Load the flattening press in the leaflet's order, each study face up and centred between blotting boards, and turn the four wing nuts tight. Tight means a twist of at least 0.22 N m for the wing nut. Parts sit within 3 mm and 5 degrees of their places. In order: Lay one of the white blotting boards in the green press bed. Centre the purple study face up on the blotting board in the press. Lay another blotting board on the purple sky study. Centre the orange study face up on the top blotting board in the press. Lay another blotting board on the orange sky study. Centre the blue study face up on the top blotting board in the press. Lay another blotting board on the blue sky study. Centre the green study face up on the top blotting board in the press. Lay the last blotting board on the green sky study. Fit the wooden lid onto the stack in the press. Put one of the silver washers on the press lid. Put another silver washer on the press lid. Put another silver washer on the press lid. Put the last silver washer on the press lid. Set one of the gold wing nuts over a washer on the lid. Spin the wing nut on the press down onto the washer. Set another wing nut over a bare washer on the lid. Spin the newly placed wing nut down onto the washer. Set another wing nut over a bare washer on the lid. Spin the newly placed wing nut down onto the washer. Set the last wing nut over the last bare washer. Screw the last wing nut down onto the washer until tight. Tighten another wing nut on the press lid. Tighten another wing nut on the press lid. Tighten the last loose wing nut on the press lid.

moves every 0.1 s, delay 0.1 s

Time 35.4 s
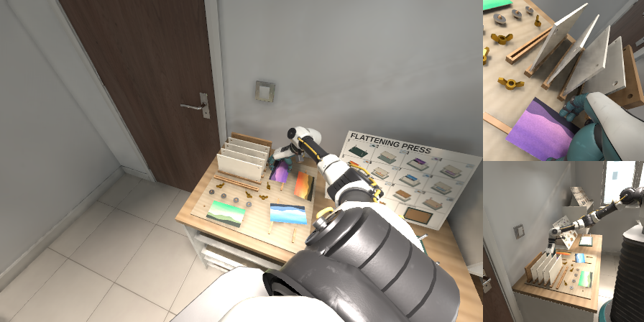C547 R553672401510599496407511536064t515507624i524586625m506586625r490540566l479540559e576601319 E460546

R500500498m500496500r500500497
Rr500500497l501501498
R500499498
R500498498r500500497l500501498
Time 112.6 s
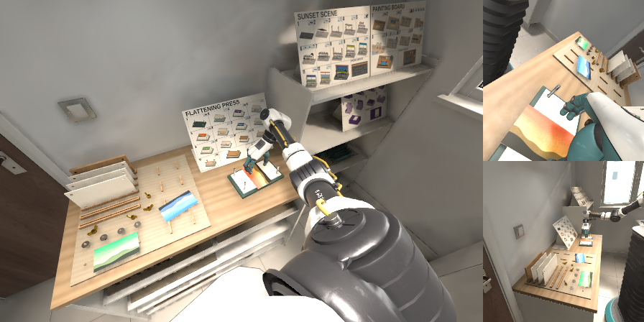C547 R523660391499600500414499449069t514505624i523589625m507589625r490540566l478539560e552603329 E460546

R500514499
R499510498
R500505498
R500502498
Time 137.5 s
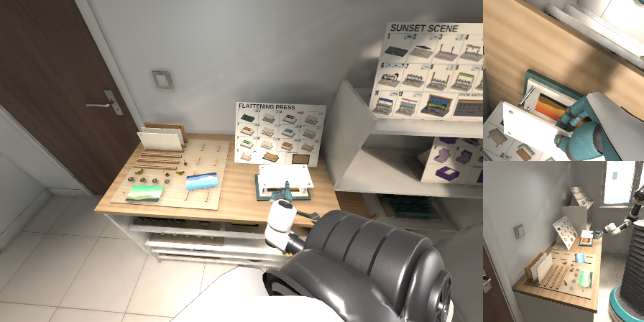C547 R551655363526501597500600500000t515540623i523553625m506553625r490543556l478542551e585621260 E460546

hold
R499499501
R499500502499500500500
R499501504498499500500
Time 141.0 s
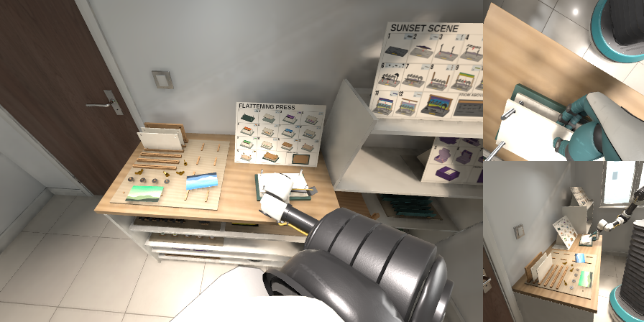C547 R551665366525546585502588452008t515535624i523559625m506557624r490543556l478542551e587618280 E460546

R499501489
R499497486501500500500m500501501
R499492483503500500500m500499500
R499487482506500500500
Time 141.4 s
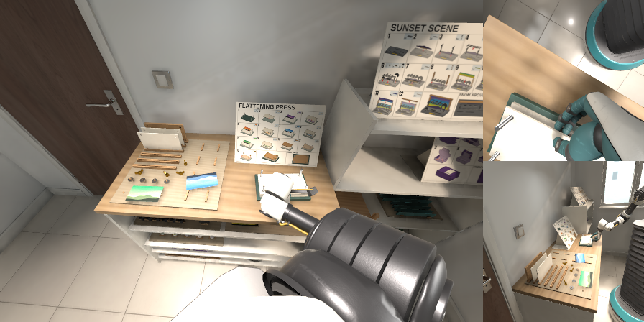C547 R551666361526552581501584446009t515535624i523559625m506560625r490543556l478542551e588617279 E460546

R499485483507500500500t500499500i500501500m500500499r500498504l500499503
R499489489505500500500m500501500r500499503
Rr500498507l501498506
Rt500499500m500501501r500499505l501499504
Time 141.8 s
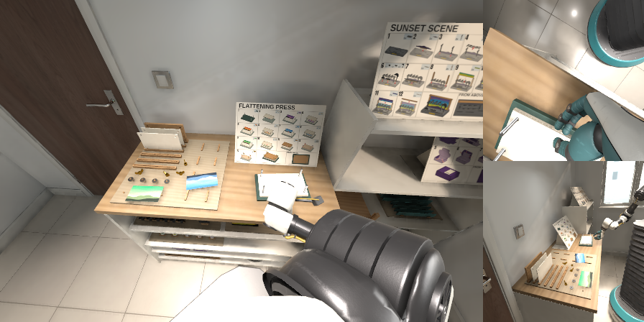C547 R551662355525546585501588452009t515535624i523559625m506559624r490542558l478541552e591615273 E460546

Rr500500504l500500503
Rr500500502l500500502
Rr500500502
R497496497500499500500t500488500i500513500m500512500
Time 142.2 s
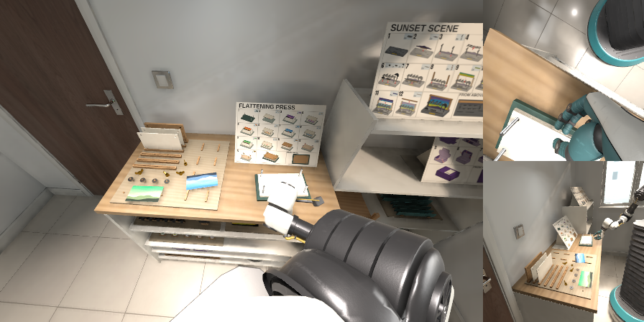C547 R552661355526545585501588453011t515534624i523560625m506560625r490541564l478539558e591615273 E460546

R493493493t500476500i500524500m500518500r500499501l501500501
R488488487499498502500t500472500i500523500m500523500
R484485482499496503500i500518500m500519500
R484484481498496503500
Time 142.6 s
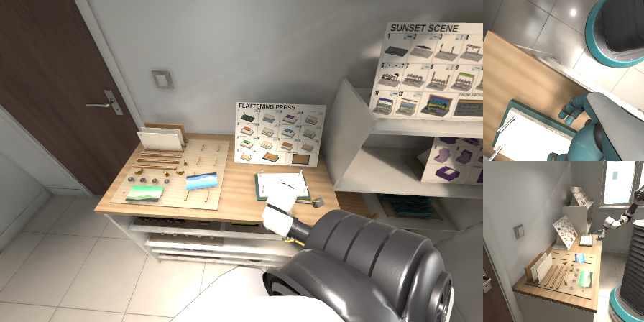C547 R548658351523546586500588452059t514508624i523584626m506582626r490540566l479539559e591616271 E460546

R486487484498496503500
R489491490
R494497496m500501500
R497499499
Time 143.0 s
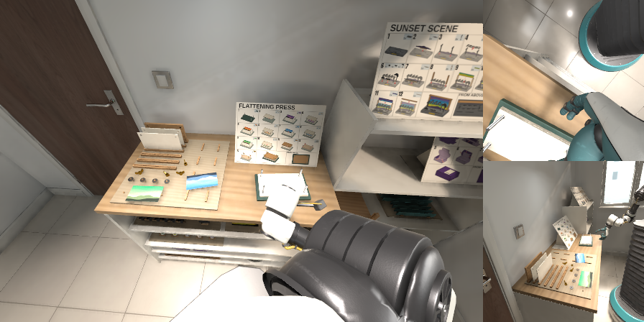C547 R544654345517549586500587451072t514503624i524590626m506590625r490540566l479539559e590617267 E460546

R498499500
hold
B500499503
B500497510
B500494521
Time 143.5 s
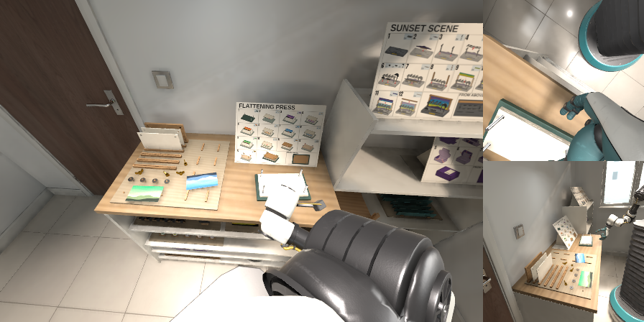C547 R544654345517549586500587451073t514503624i524590626m506590625r490540566l479539559e589618266 E460546

B499491533
B499488544
B500486554
B500483563
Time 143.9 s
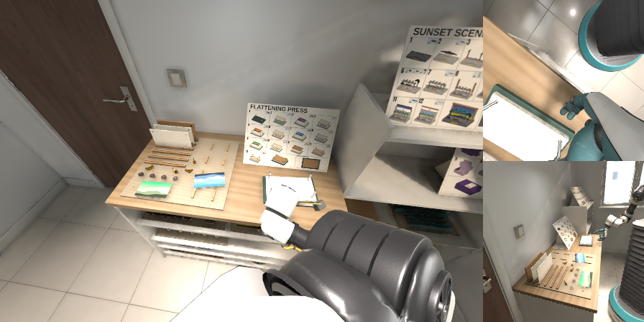C547 R544654345517549586500587451073t514503624i524590626m506590625r490540566l479539559e590618269 E460546

B500481570
B500480576
B501479580
B500478581
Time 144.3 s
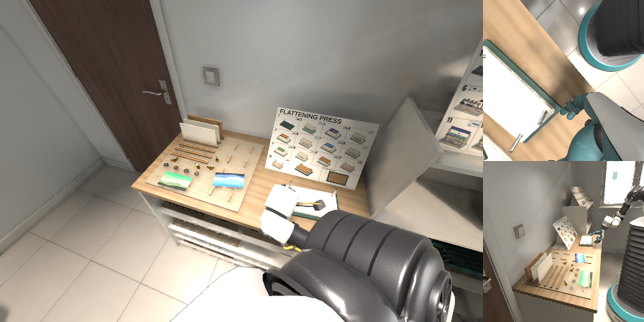C547 R544654345517549586500587451073t514503624i524590626m506590625r490540566l479539559e589618267 E460546

B500478583
B500479581
B501479577
B500480572
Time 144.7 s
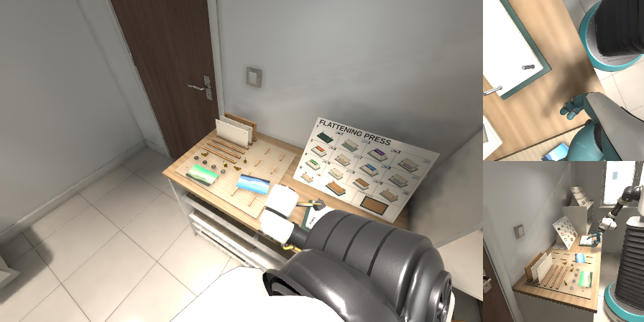C547 R544654345517549586499587451073t514503624i524590626m506590625r490540566l479539559e589618266 E460546

B500482566
B500485558
B500487548
B500490537
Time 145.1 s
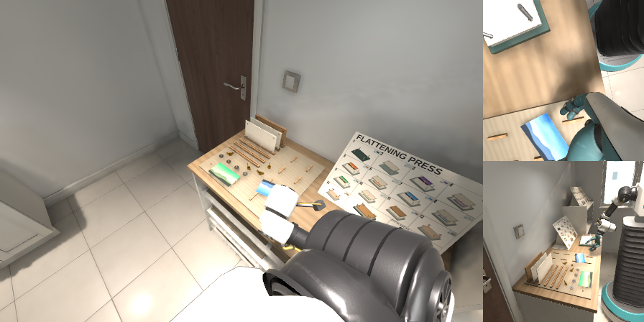C547 R543654345517549586499587451073t514503624i524590626m506590625r490540566l479539559e588618266 E460546

B500493526
B500497514
hold
hold
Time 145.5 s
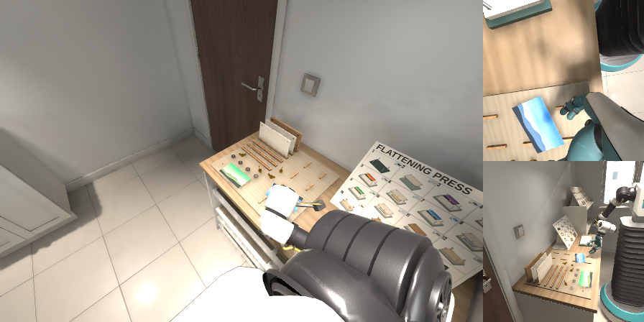C547 R543654345517549586499587451073t514503624i524590626m506590625r490540566l479539559e588618265 E460546

hold
hold
hold
R498500504496502500500
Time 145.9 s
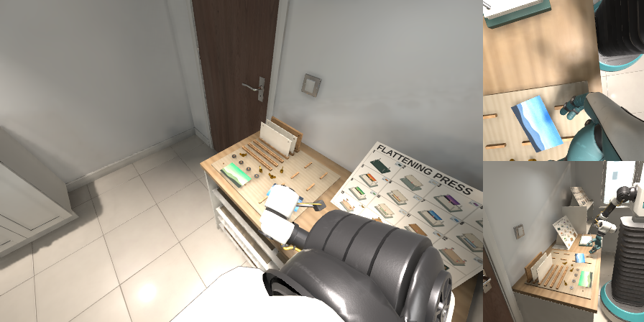C547 R544654345517549586500587451073t514503624i524590626m506590625r490540566l479539559e589618266 E460546

R496500508492505500500
R496501516485509500500
R497503521480512501500
R500503524477512503500
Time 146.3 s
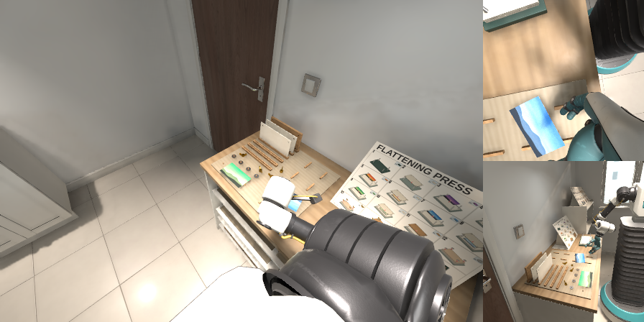C547 R543655348522558578496581442073t514503624i524590626m506590625r490540566l479539559e589617277 E460546

R502503523477512504500
R504503522477513506500
R504504522476514511500
R506503524476514514500
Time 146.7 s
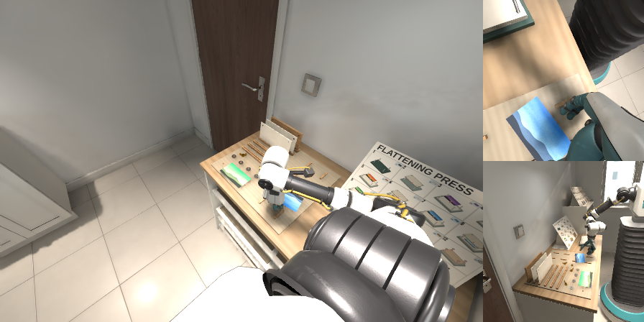C547 R545657355530578555482561423073t514503624i524590626m506590625r490540566l479539559e591603301 E460546

R508504524477515517500
R510505522478515519500
R511505520481515519500
R508504515486513517500
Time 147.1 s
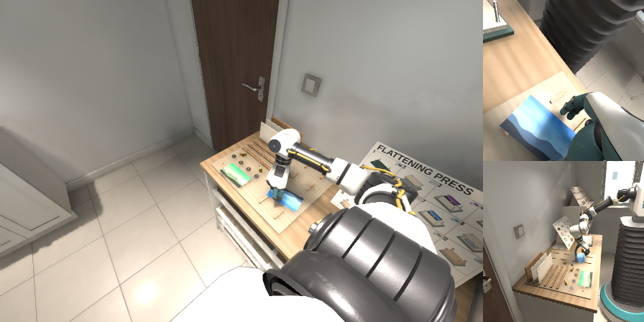C547 R548661364517597516453523415073t514503624i524590626m506590625r490540566l479539559e588596313 E460546

R506503509491509512500
R503501504495505506500
hold
hold
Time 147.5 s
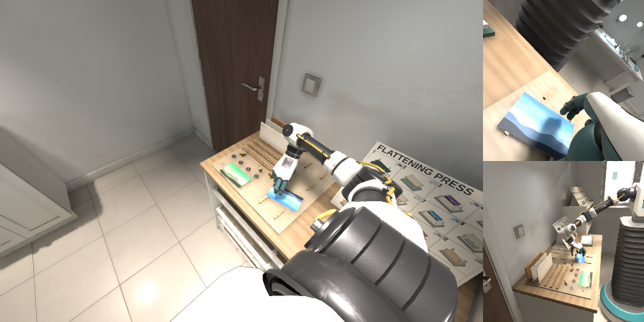C547 R550663369500600500439500421073t514503624i524590626m506590625r490540566l479539559e583597316 E460546

hold
hold
hold
R501498498
hold
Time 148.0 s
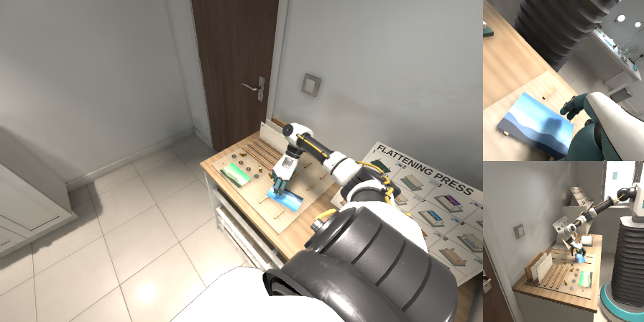C547 R550663369500600499439500421073t514503624i524590626m506590625r490540566l479539559e583597317 E460546

hold
hold
R500502493500499501500
R502507487500498501500
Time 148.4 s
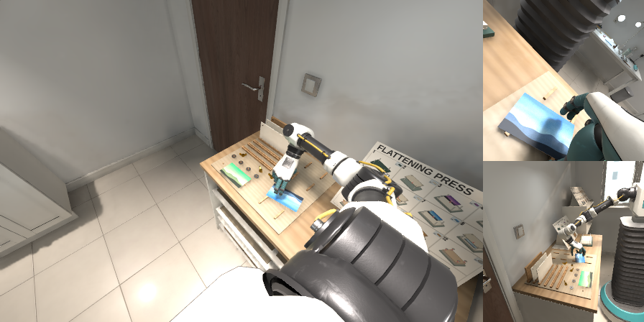C547 R551663368500600500439500421073t514503624i524590626m506590625r490540566l479539559e583597316 E460546

R503512483501497500500
R503514483
R502514488500498500500
R500511495
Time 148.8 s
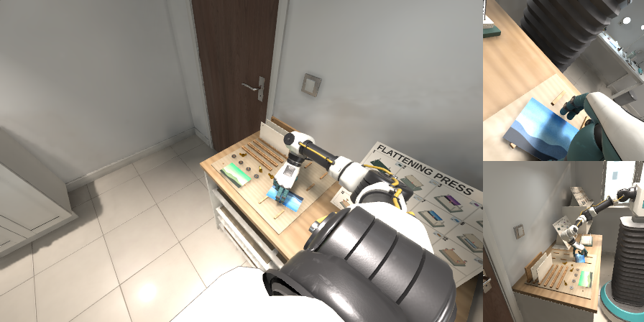C547 R552668363500600500441500419073t514503624i524590626m506590625r490540566l479539559e587596313 E460546

R499508499
R499504500
hold
hold
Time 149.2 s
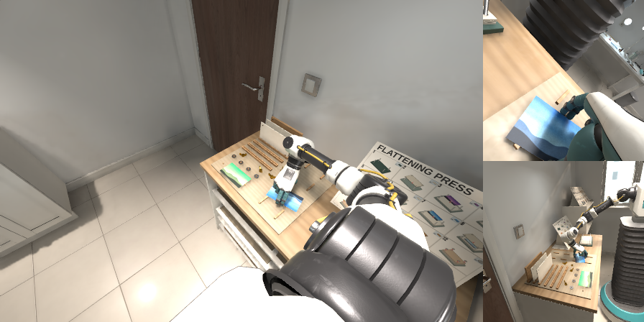C547 R552671362500600500442500418074t515503624i524591626m506591625r490540566l479539559e586599312 E460546

Rt501501501
Rt501506501m500498500
Rt501510501i500498500m500496500r500500498l500500498
Rr500500497
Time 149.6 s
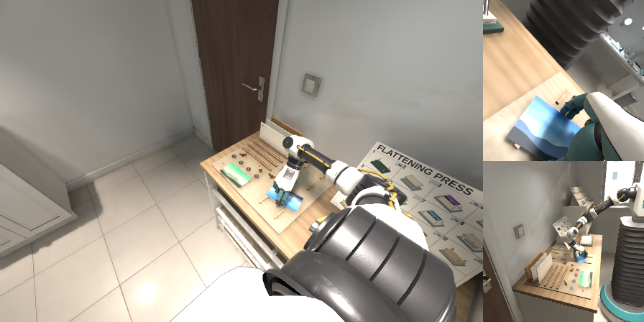C547 R552671362500600500442500418073t515503625i524591626m506591625r490540566l479539559e585599313 E460546

Rt500508500i500497500r500500497l500500497
R499499498r500500497
R499498498r500500497l501501498
R499498499t500508500r500500497l500501498
